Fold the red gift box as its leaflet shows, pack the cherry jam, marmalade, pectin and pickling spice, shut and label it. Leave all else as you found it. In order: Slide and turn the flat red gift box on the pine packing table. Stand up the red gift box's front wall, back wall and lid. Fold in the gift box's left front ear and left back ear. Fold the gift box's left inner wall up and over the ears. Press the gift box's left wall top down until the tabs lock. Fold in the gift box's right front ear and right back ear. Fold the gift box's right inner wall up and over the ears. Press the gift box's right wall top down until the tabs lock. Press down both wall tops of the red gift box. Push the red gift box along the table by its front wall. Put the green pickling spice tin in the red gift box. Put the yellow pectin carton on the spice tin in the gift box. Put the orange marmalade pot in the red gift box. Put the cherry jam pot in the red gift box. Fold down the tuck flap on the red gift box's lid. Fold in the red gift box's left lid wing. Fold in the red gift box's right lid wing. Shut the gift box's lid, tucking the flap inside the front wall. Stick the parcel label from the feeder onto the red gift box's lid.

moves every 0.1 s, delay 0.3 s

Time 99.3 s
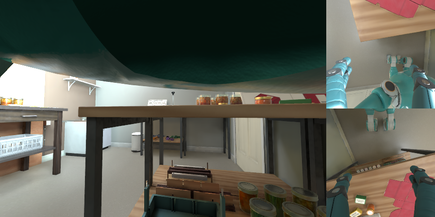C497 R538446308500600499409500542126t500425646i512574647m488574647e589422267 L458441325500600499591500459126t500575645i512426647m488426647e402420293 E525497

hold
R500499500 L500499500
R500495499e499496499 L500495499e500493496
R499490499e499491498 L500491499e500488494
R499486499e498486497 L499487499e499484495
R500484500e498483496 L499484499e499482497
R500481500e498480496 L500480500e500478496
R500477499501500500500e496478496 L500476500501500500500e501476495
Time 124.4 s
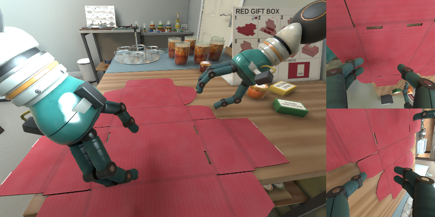C537 R531552330434575511426433512061t500460646i512538646m488538646e612480270 L481553287545589510499489599076t500547646i512454647m488454647e387512251 E496537

R500500507500500504500
R500500507500500504500
R500499508501500505500
R500500508501500505500
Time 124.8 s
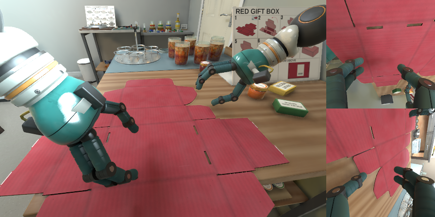C537 R531551333430570512431429511061t500460646i512538646m488538646e612484269 L481553287545588510499489599076t500547646i512454647m488454647e387512251 E496537

R500500507501500504500
R499499508501500504500
R500499508500500504500
R500499507500500504500
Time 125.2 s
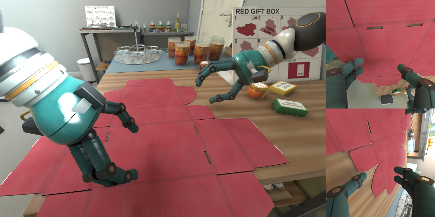C537 R531551336425566512435424511061t500460646i512538646m488538646e610488269 L481553287545589510499489599076t500547646i512454647m488454647e387512251 E496537

R500499507501500504500
R500500508501500504500
R500500508501500505500
R499499508500500504500
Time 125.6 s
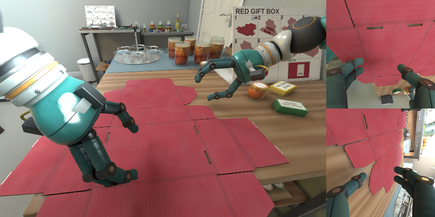C537 R531550340422561513440421510061t500460646i512538646m488538646e609491270 L481553287545589510499489599076t500547646i512454647m488454647e387512251 E496537

R500499508500500504500e495503503
R499499507501500504500
R500500507501500504500
R500498508501500505500
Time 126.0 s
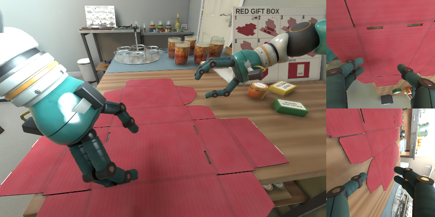C537 R531550343418556513445417509061t500460646i512538646m488538646e606495270 L481553287545589510499489599076t500547646i512454647m488454647e387512251 E496537

R500499507501500504500
R500500506500500503500
R500500505500500502500
hold
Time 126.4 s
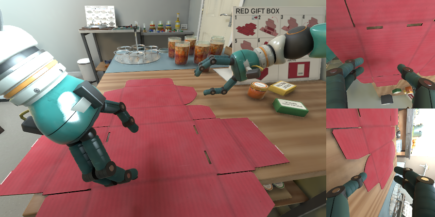C537 R530549346415550514450413508061t500460646i512538646m488538646e603497272 L481553287545589510499489599076t500547646i512454647m488454647e386512251 E496537

hold
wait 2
R500500500
hold
hold
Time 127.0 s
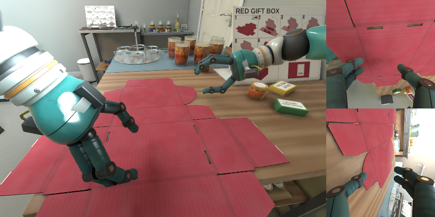C537 R530549348413547514453412507061t500460646i512538646m488538646e601498272 L481553287545589510499489599076t500547646i512454647m488454647e386512251 E496537

R500499501
R501499502 B498499502
R502500504500501501500 B495498504
R503500505 B493498506
R504500506500502500500 B491497507
R504500509 B489496509
R505500510500502500500 B487495510
